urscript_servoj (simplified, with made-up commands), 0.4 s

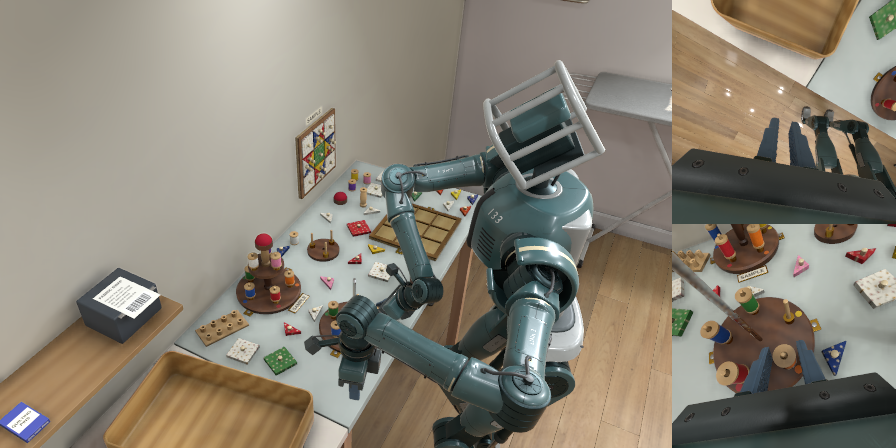R joints 86 -11 -120 101 -125 98 147, 379 29 62, 60 -30 -74, -45 -89 0, 35. L joints 117 81 -107 106 -84 98 19, 390 429 246, 0 0 -100, -9 -100 0, 15. Torso joints 411. Base. Camera 315 1167 1241, 12 -78 -61, -99 -14 -1
right: servoj([1.5071, -0.1878, -2.0900, 1.7708, -2.1785, 1.7053, 2.5599])
right: rq_move(173)
left: servoj([2.0429, 1.4187, -1.8752, 1.8461, -1.4601, 1.7076, 0.3352])
left: rq_move(219)
set_torso([0.411])
set_base([0.000, 0.000, 0.0000])

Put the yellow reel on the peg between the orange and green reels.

right: servoj([1.5236, -0.1812, -2.0717, 1.7870, -2.1654, 1.7170, 2.5549])
right: rq_move(159)
